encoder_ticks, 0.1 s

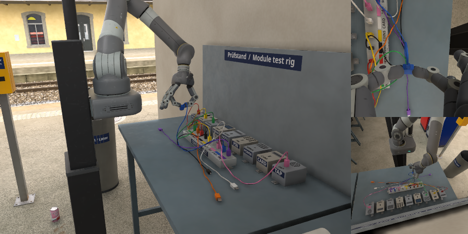R joints -72 37 -60 125 -140 -62 17, 403 77 209, -19 -29 -94, -98 9 18, 14, tips 0 -22 157, 30 94 176, 0 15 160, -30 94 176. Torso joints 908. Base. Camera -128 -1163 554, 36 89 -28, 93 -38 -3
1226,2473,1370,3474,450,1346,2246,14,0,-22,157,30,94,176,0,15,160,-30,94,176,908,0,0,2048

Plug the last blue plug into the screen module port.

1258,2591,1371,3366,419,1309,2282,0,0,-1,145,30,94,176,0,-18,136,-30,95,176,908,0,0,2048
